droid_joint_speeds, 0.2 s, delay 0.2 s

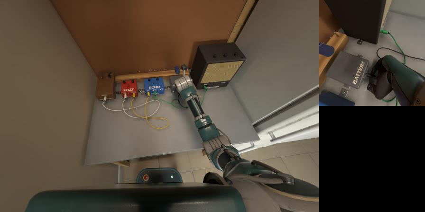R joints 24 14 -23 87 2 -87 118, 608 -139 29, 40 43 -81, 10 -90 -42, 0, tips 16 35 106, 18 56 108, 6 45 63, -10 43 56, -22 41 51. Torso joints 723. Base. Head -1 59. Camera 119 -4 669, 51 -1 -86, -2 -100 0

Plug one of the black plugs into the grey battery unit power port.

[0.03, -0.02, 0.00, -0.06, 0.00, 0.02, -0.01, 1.00, 0.000, 0.000, 0.000, 0.000, 0.000, 0.000, 0.000, 0.000, 0.000, 0.000, 0.000, 0.000, 0.000, 0.000, 0.000, 0.000, 0.000, 0.000, 0.00, 0.00, 0.00]
